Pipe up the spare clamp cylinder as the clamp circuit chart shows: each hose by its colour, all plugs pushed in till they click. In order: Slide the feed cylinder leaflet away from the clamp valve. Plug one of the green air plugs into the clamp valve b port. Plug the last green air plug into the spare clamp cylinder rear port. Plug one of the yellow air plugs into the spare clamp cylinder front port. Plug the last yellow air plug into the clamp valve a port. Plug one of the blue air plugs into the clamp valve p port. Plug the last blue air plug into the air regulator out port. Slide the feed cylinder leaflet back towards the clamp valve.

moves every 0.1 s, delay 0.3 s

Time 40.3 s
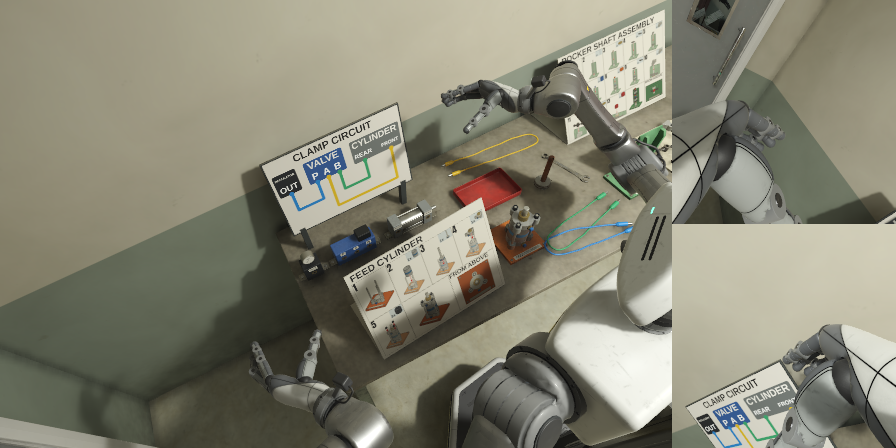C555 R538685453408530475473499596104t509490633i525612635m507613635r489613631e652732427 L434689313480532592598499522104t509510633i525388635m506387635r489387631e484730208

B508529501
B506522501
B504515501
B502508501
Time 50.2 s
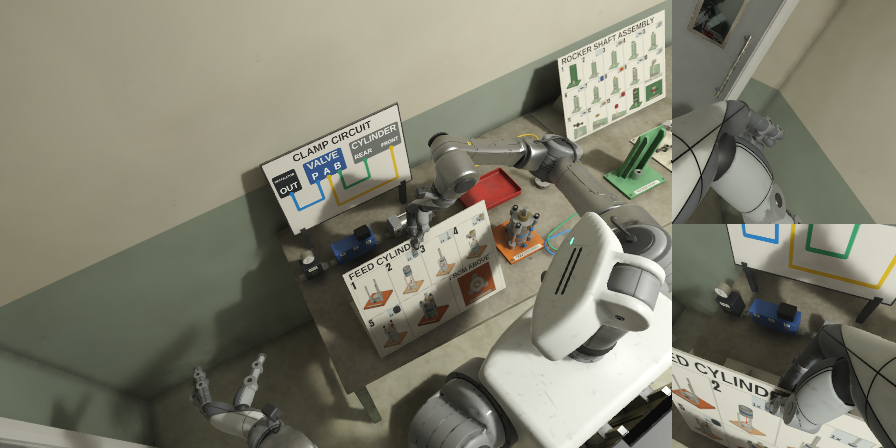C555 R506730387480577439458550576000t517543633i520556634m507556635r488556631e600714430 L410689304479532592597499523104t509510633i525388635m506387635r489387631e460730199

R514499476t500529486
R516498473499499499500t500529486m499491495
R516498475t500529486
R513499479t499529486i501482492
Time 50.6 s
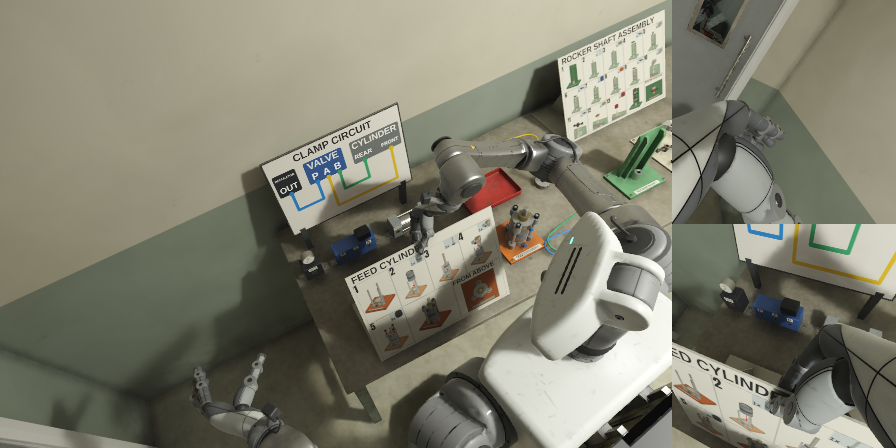C555 R509729381480577439457549576000t517543633i520556634m507556635r489555631e600714430 L410689304479532592597499523104t509510633i525388635m506387635r489387631e460730199

R510500484t499529486
R508501488t499529486i500483493
R506501492t499530486i497487495
Rt499530486i496489495
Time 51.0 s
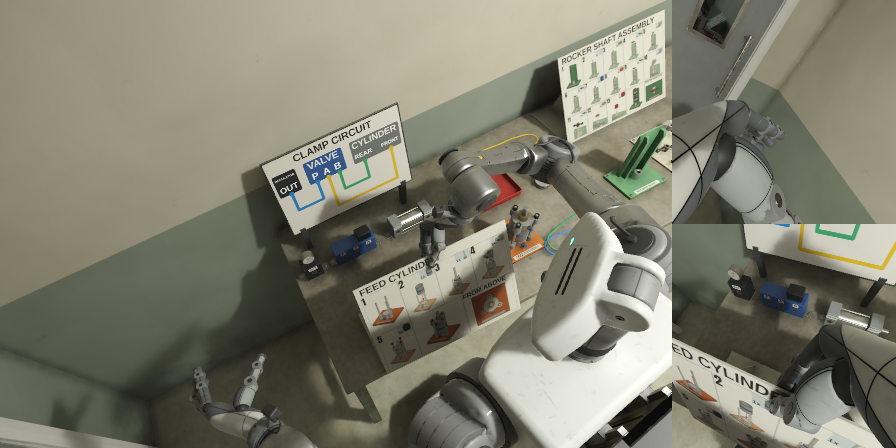C555 R515729371481576438457550575000t517543633i525556635m506556634r489555631e598715430 L410689303479532592597499523104t509510633i525388635m506387635r489387631e460730199

Rt499530486
Rt499529486i497486494
Rt499529486
Rt499515494i498493497m500496498r500498499
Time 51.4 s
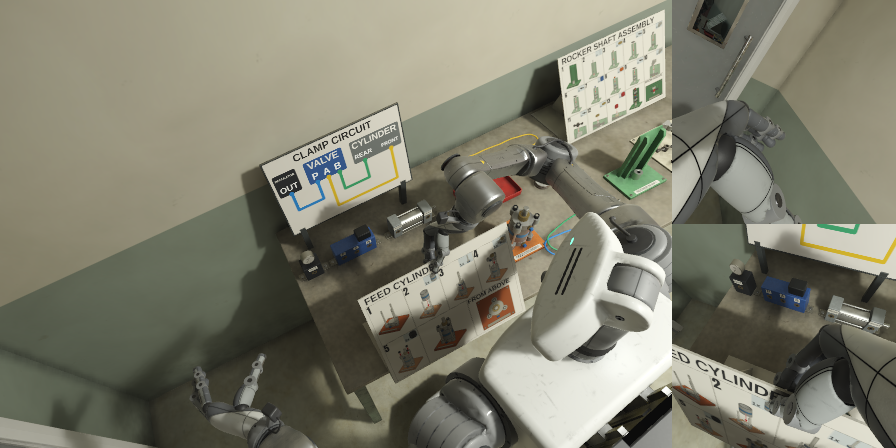C555 R516730369481576438457550575000t517543633i525557635m506556634r489555631e597715430 L410689303479532592597499523104t509510633i525388635m506387635r489387631e460730199

Rt500501500i499500500m500500501r500500501
Rt500499500i499501500m500501500r500501500
Ri500501500
Rt500500499m500501499r500501499
Ri500501500m500501500r500502500
Rt499496500i500505500m500505500r500505500
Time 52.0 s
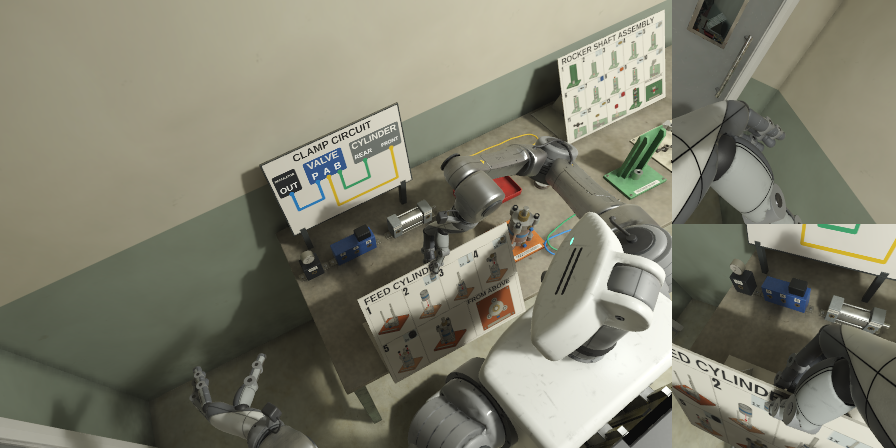C555 R516730369481576438457551575001t517541634i525558636m506558635r489556632e597715430 L410689303479532592597499523104t509510633i525388635m506387635r489387631e460730199

Rt498491500i500511499m500509500r500508499
Rt498488500i500513499m500512500r500514500
Rt498488501i500512500m500512501r500510500
Rt499491501i500509501m500510501r500511501
Rr500507500
Rt500498500i500502500m500503500
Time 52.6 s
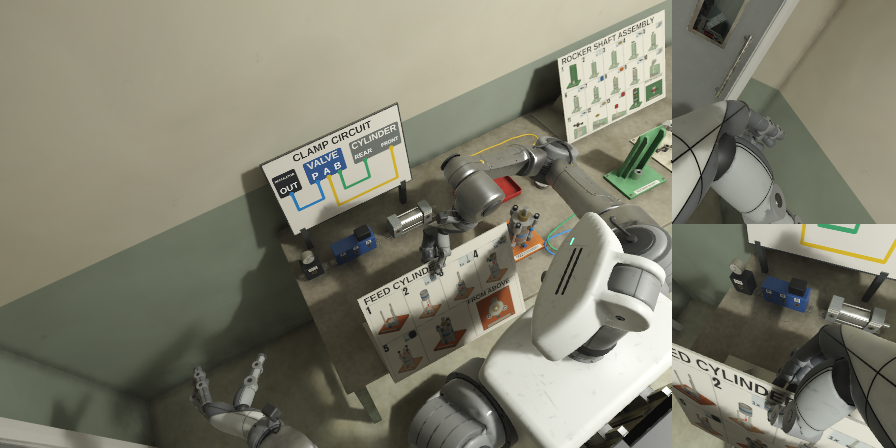C555 R516730369482576438457551575019t516533633i525568635m506567635r489565631e597715430 L410689303479532592597499523104t509510633i525388635m506387635r489387631e460730199

hold
Rr500501500
hold
hold
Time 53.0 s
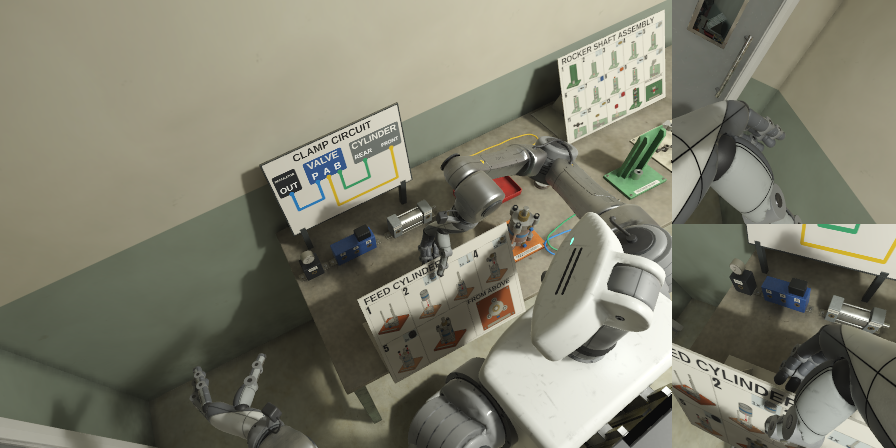C555 R516730369482576438457551575036t514524634i525577636m506577636r489577631e597715430 L410689303479532592597499523104t509510633i525388635m506387635r489387631e460730199

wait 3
R501496501
R499491504
R497484508
R496478511e498477506
R494470514e499467509
R492462518e497465508
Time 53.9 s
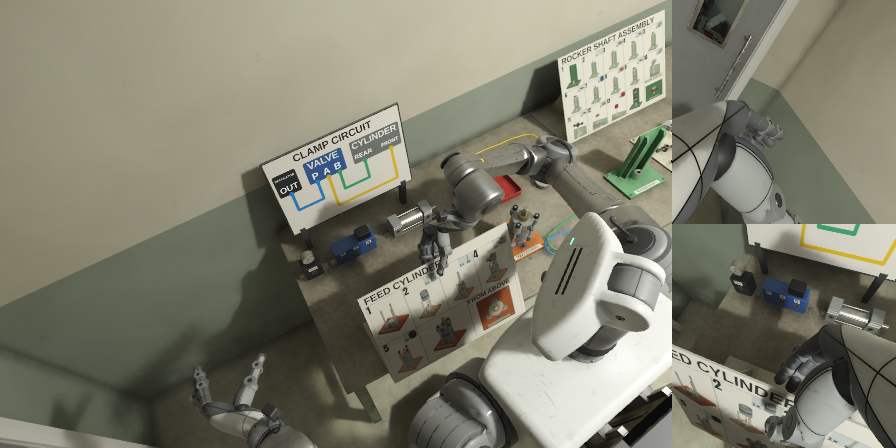C555 R515728369481576438457551575036t514524634i525577635m506577635r489577631e597714430 L410689303479532592597499523104t509510633i525388635m506387635r489387631e460730199

R491460519
R492463518
R495473513
R498486506
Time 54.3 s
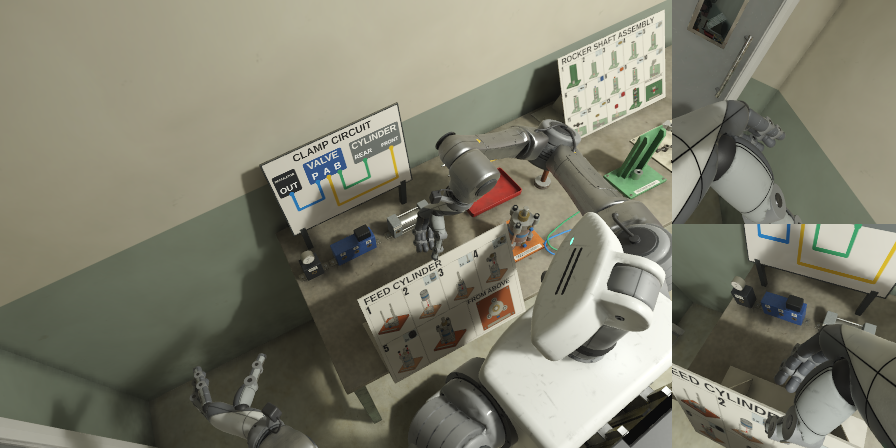C555 R512717375482576438457551575036t514524634i525577635m506577635r489577631e596702433 L410689303479532592597499523104t509510633i525388635m506387635r489387631e460730199

hold
hold
hold
Rt500499500i500502500
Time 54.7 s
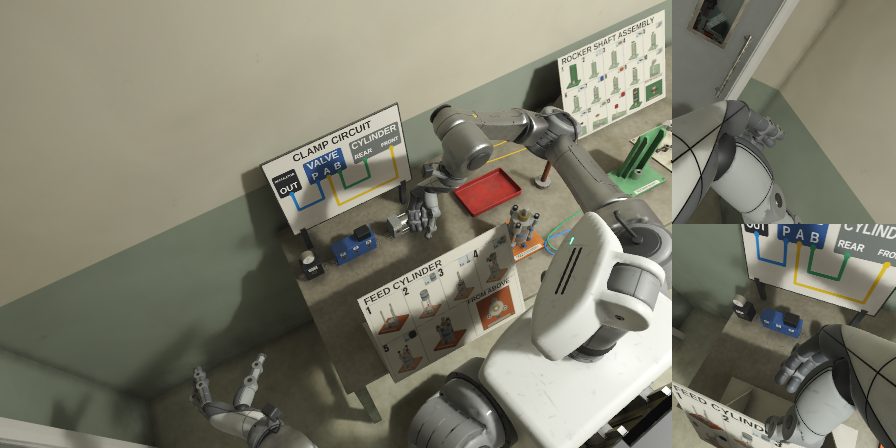C555 R510706381482576438457551575036t514524634i525577635m506577635r489577631e594695434 L410689303479532592597499523104t509510633i525388635m506387635r489387631e460730199

Rt499492501i499511502m499490494r500494498
Rt497480502i496520502m499479477r499479485
Rt496473500i495528500m500472457r500467464
Rt496474497i494523497m501484458r501473450
Ri495514497m501493470r501490460
Rt499492498m501497490r501499480
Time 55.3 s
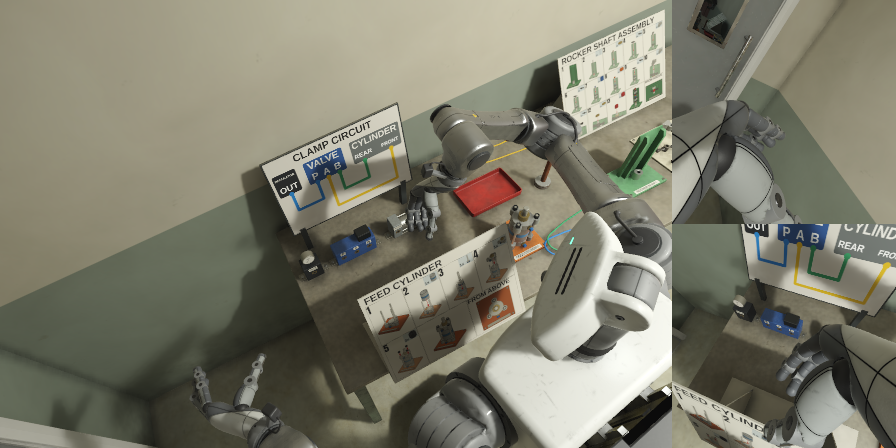C555 R510706381482576438457551575045t513516636i524588637m506565627r488569627e594695434 L410689303479532592597499523104t509510633i525388635m506387635r489387631e460730199

Rm500498494r500499493
Rm500500497r500500496
R502500501500501500500
R504505506500504498500i500501500r500501498
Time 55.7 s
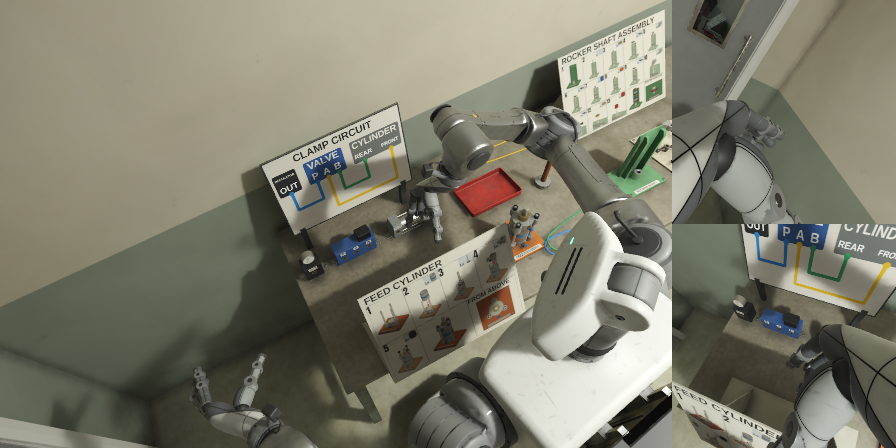C555 R510706381482576438457551575072t509491633i517610635m507547583r489544576e594695434 L410689303479532592597499523104t509510633i525388635m506387635r489387631e460730199

R507514515500511494500e511495502
R512525527499520489500e522488504
R520534541499529486500e531480503
R531542554500538483500e539477502
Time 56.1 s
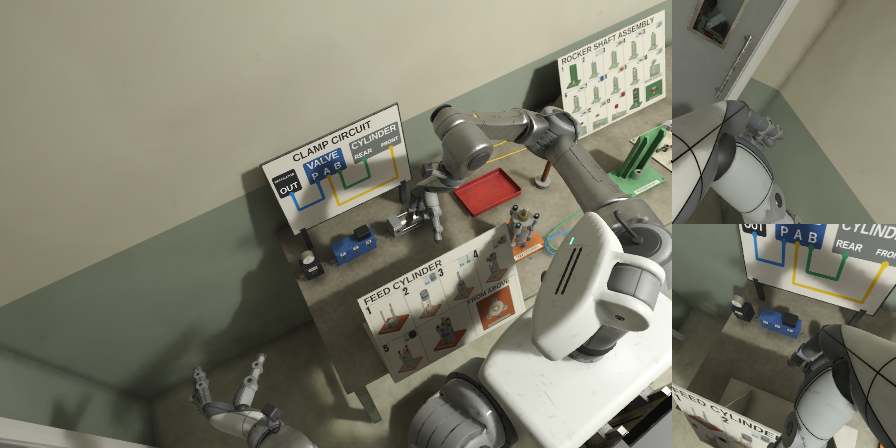C555 R510707382481576438459551576074t509490633i517612634m506547580r489544572e595695434 L410689303479532592597499523104t509510633i525388635m506387635r489387631e460730199

R545548565502546480500e547474501
R563552573504553479500e551472497
R582551578506559479500e557469491
R601547576509562479500e559469486 Le498500501
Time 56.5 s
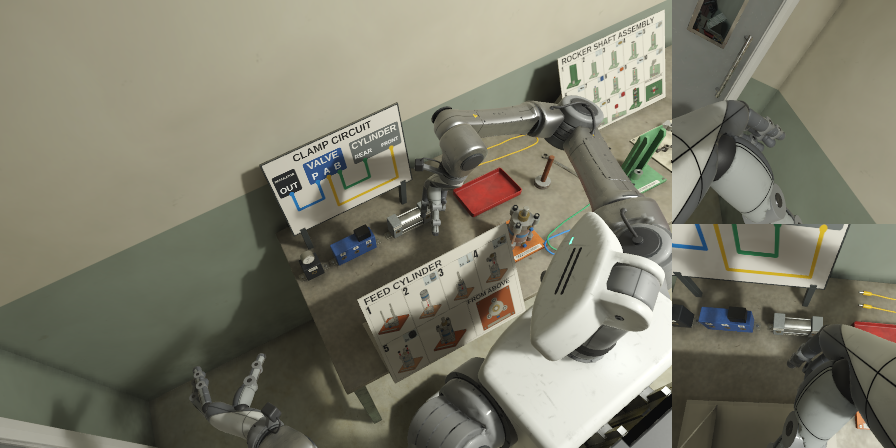C555 R519723401472580448509557582073t509490633i517611635m506547580r489544572e612686435 L410689304479532592597499523104t509510633i525388635m506387635r489387631e460730199

R620541570512564478500e560470481
R633532557514564478500e559469476
R641527541515562479500e555476472
R639517524516557480500e551479469
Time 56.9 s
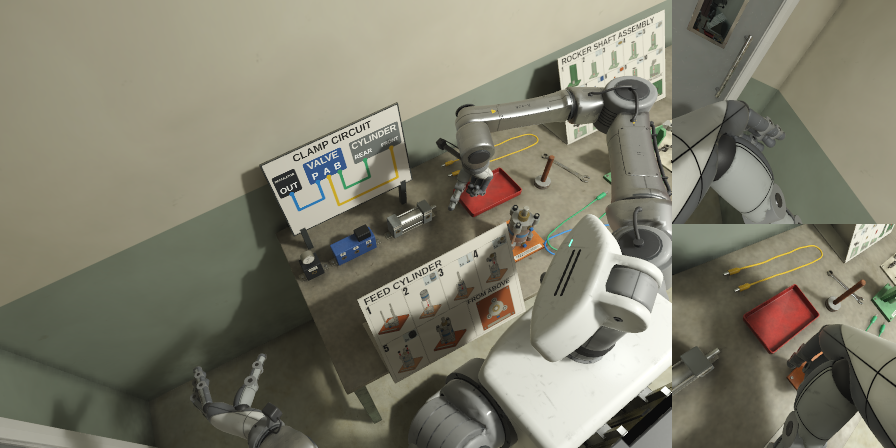C555 R549742429466591476574542553073t509490633i517611635m506547580r489544572e631677431 L410689303479532592597499523104t509510633i525388635m506387635r489387631e460731199

R629510507515550480500e544482469
R613506494514543482500e536486471
R591502487511535484500e529490475
R568500486508526488500e519494482
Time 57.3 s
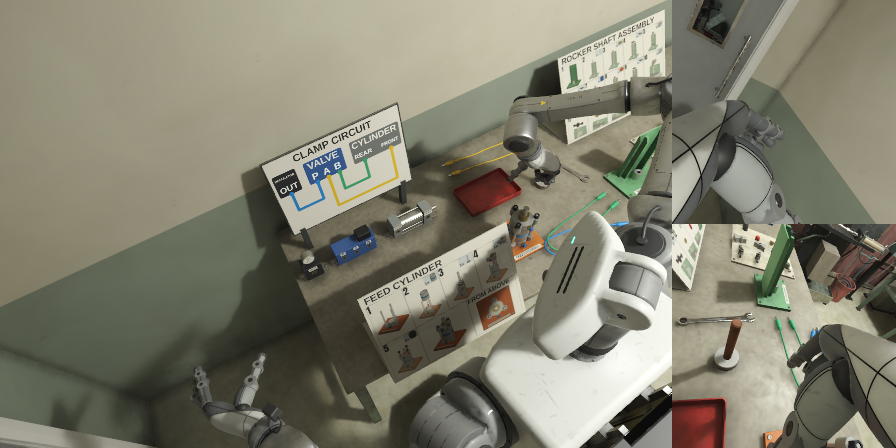C555 R605754448490598516597513478073t509490633i517611635m506547580r489544572e655666419 L410689304479532592597499523104t509510633i525388635m506387635r489387631e461730199

R542500489505516492500
R519499494502508495500
hold
R500499499500500499500
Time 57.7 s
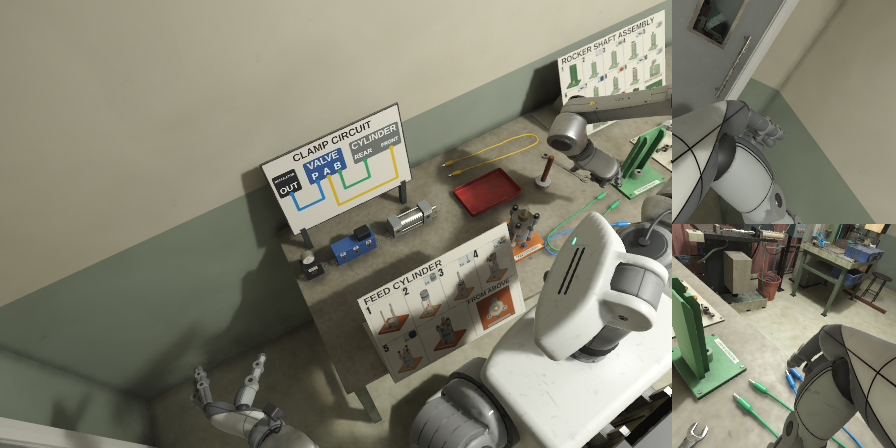C555 R645756444523593528575502434073t509490633i517611635m506547580r489544572e668661407 L410689304479532592597499523104t509510633i525388635m506387635r489387631e460730199

hold
R500500499t501503501i500499500
R500512499t501507501i500496501
R499530500t502510501i500493500
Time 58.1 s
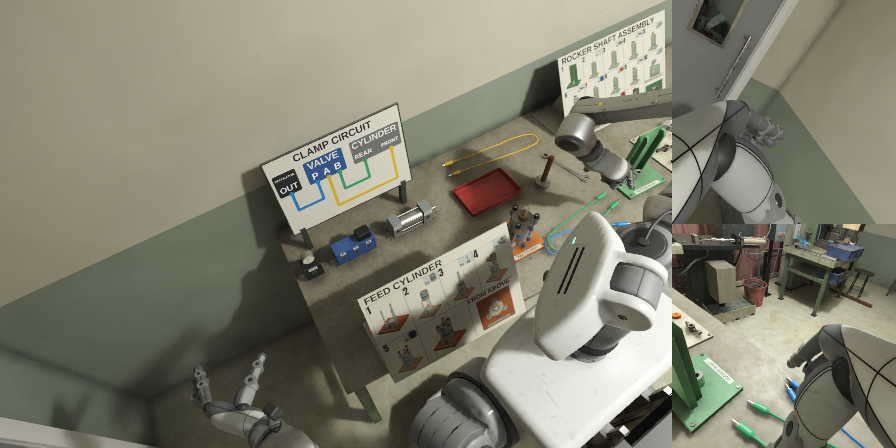C555 R651756443529592528570500429073t509490633i517611635m506547580r489544571e669661406 L410689304479532592597499523104t509510633i525388635m506387635r489387631e460730199

R499540500t502511500i500493499
R499540499t502510500i500493499
R500532498t502510496i500493499
R500525498t502510493i499492496
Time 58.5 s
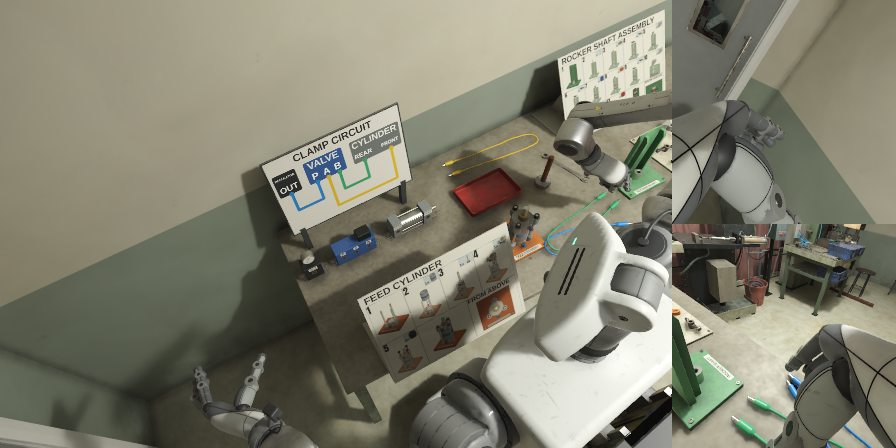C555 R651761442529592528570500429063t510497634i517605637m506547580r489544571e668663409 L410689303479532592597499523104t509510633i525388635m506387635r489387631e460730199

R500515498t503511491i500490493
R500506499t503510491i500490490
Rt502510495i500490492
Rt501508497i500491495
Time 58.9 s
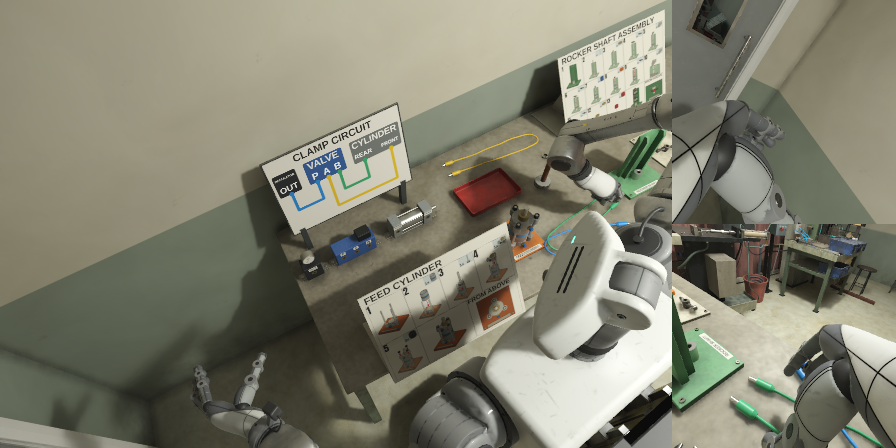C555 R650777442529592528570499429041t513512629i516592633m506547580r489544571e662671415 L410689304479532592597499523104t509510633i525388635m506387635r489387631e460730199

Rt501506500i501490499
Ri501494500
R500499499i501495500
R499499499t500503500i500497500
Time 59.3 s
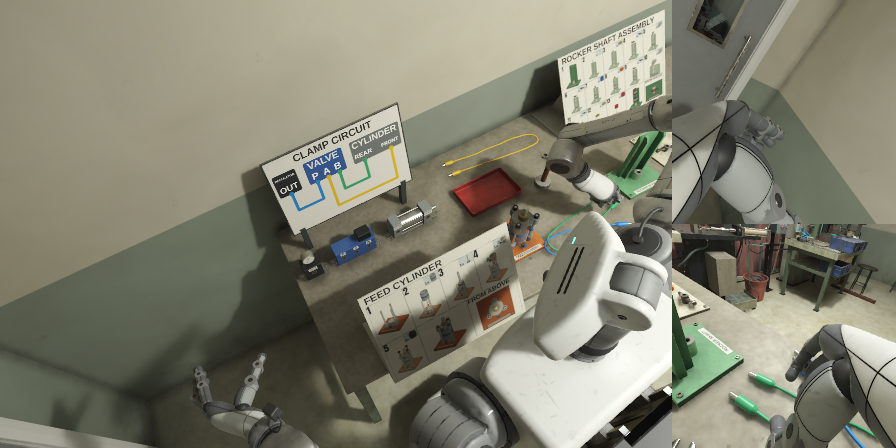C555 R650777442529592528570500429025t515523622i517580624m506547580r489544571e662671415 L410689304479532592597499523104t509510633i525388635m506387635r489387631e460730199

Rt499496499i500496499
Rt500502499i501493498m500500499r500500498
R500499499t500503500i500499500m500500501r500499500
Rt500505499i500498499m501500500r500500499
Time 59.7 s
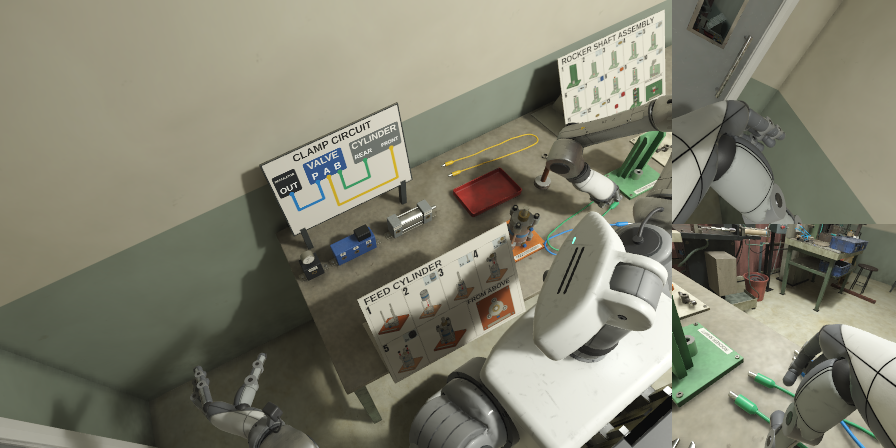C555 R650777442528592528570500429018t516526623i518573624m507547580r489544571e662671415 L410689304479532592597499523104t509510633i525388635m506387635r489387631e460730199

R502501501t500500501i499503501m500500501r500500501
R508506506500499501500t500501500e497500502
R514512511500498501500
R515516513501498501500
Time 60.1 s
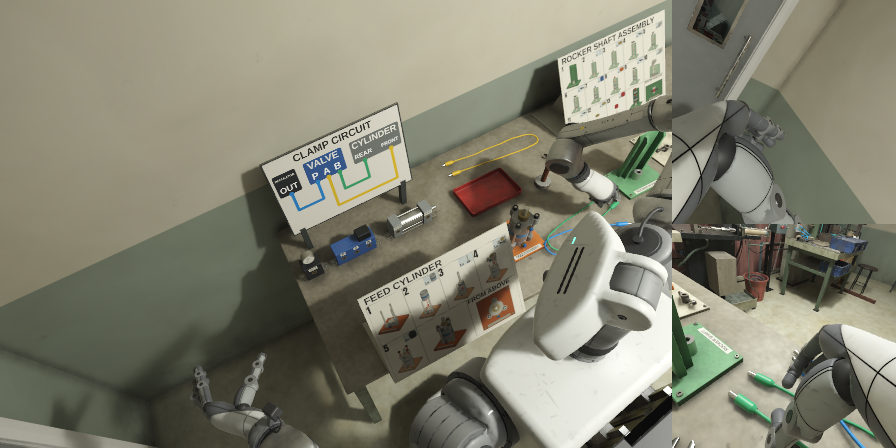C555 R649777442528592528570500429014t516529622i518570623m507547580r489543571e662671415 L410689304479532592597499523104t509510633i525388635m506387635r489387631e460730199

R514518511501498500500
R511516508
R508513506500499500500
R505511504
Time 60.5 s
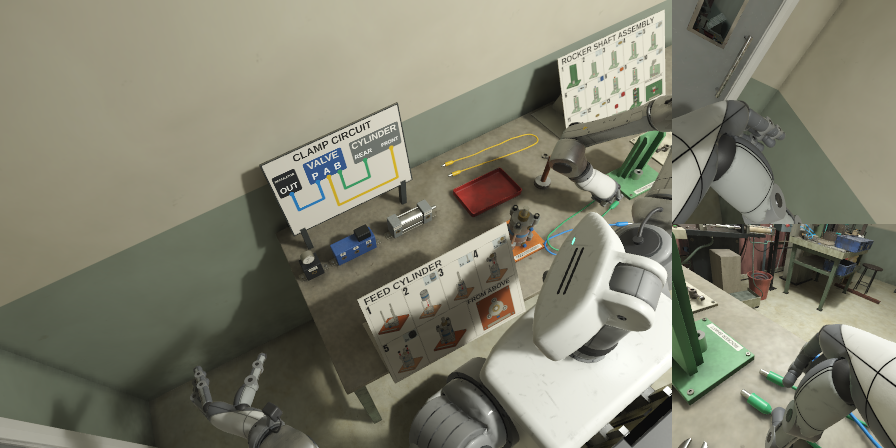C555 R654782446527592528571500430014t516529622i518572624m507547580r489543571e661673416 L410689304479532592597499523104t509510633i525388635m506387635r489387631e460730199

R503510502
R502508500
R501506500
hold
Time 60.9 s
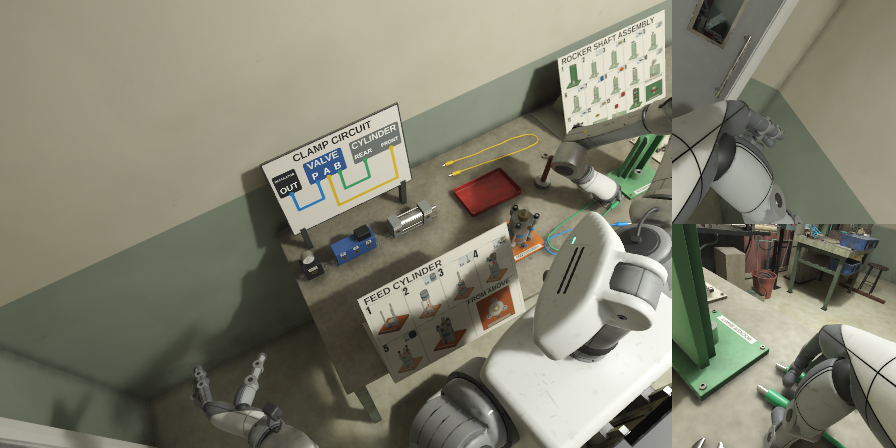C555 R657788449527592529572500431014t516529622i518572624m507547580r489543571e660676417 L410689304479532592597499523104t509510633i525388635m506387635r489387631e460730199

R500500499
hold
hold
hold
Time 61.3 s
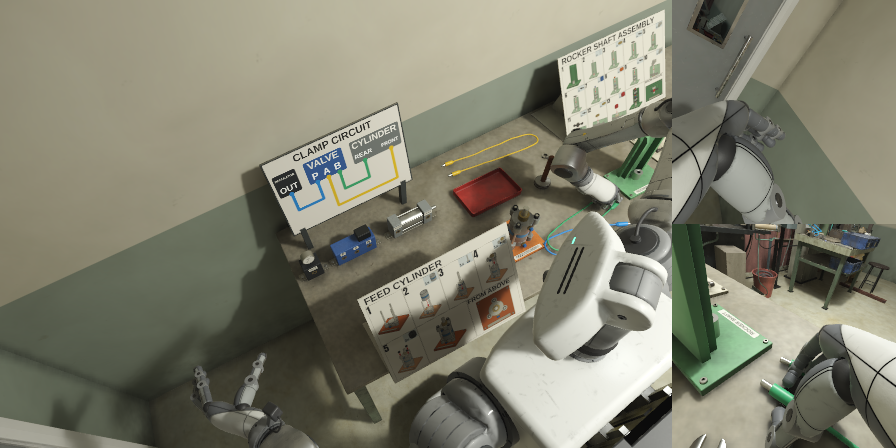C555 R658791450527592529572500431014t516529622i518572624m507547580r489543571e659678418 L410689304479532592597499523104t509510633i525388635m506387635r489387631e460730199

hold
Rt500502500i500497500
Rt501505500i501495500
Ri501495500
Rt501505500i501495500
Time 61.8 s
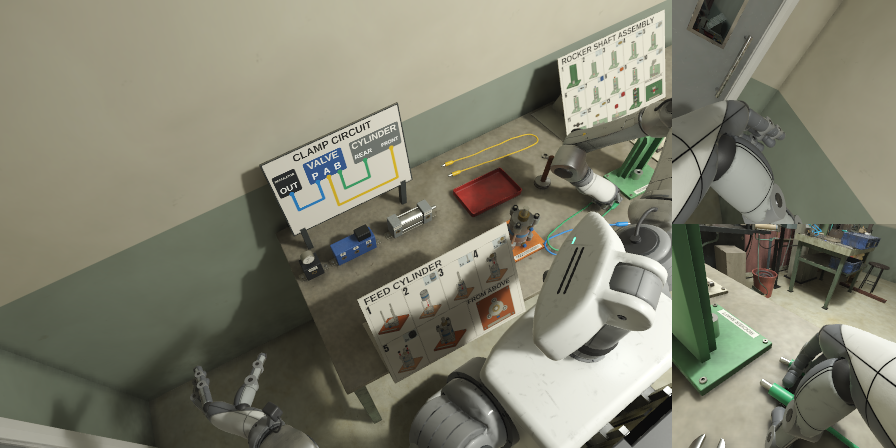C555 R658791450527592529572500431014t516529622i518572624m507547580r489543571e659678418 L410689304479532592597499523104t509510633i525388635m506387635r489387631e460730199

Rt501505500i501495500
Rt501505500i500495500
Rt501505500i500495500
Rt500505498i500494497m500500499r500500499
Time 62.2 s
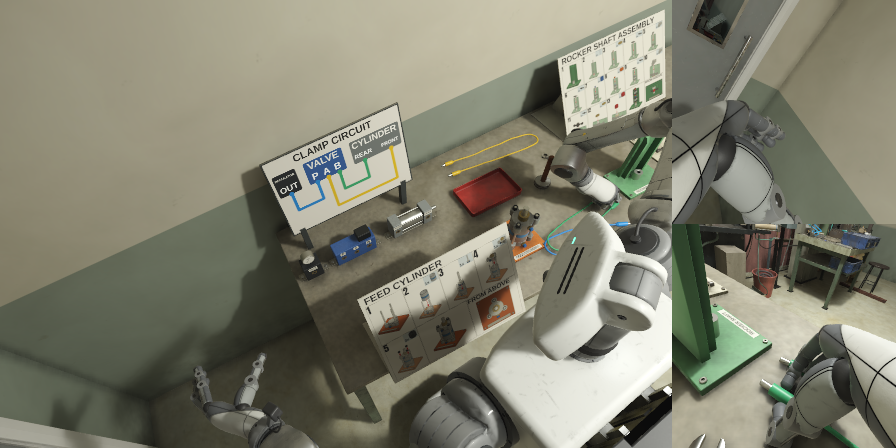C555 R658791450527592529572500431007t517534622i519567624m507547580r489543571e659678418 L410689304479532592597499523104t509510633i525388635m506387635r489387631e460730199

Rt501513495i503486492m500500497r500500497
Rt502521490i505479486m500500496
Rt502521490r500500497
Rt502522491i504480489m500500497r500500497
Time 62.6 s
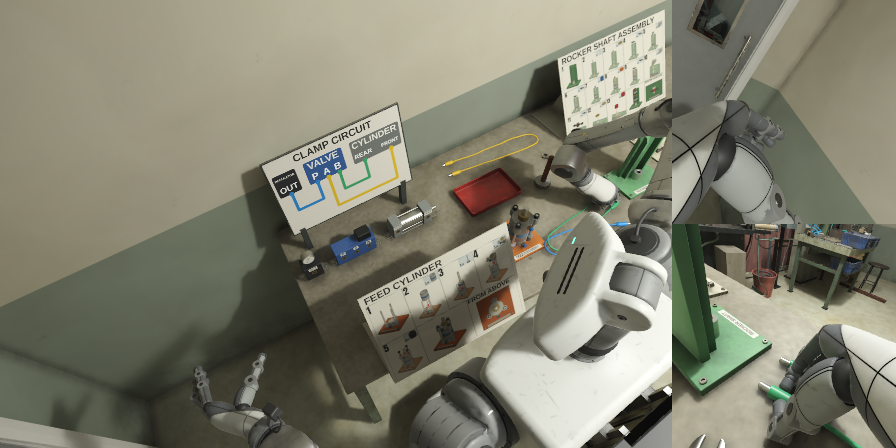C555 R658791450527592529572500431002t517537623i519564625m507547580r489543571e659678418 L410689304479532592597499523104t509510633i525388635m506387635r489387631e460730199

Rt502521491m500500497r500500497
Rt502521491m500500497r500500497
Rt502521491i504480488m500500497r500501497
Rt502521491m500500497r500501497
